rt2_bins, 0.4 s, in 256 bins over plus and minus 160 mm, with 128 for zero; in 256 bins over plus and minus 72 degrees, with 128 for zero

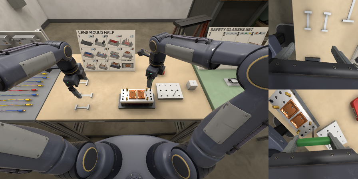R 434 -102 188, 0 0 -100, 86 -51 0, 83. L 388 278 187, 0 0 -100, 100 0 0, 110. Base. Head 0 55. Camera 44 1 655, 57 0 -82, 0 -100 0

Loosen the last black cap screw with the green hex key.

0 128 128 123 128 128 128 93 128 128 128 128 128 128 0 128 128 128 128 128
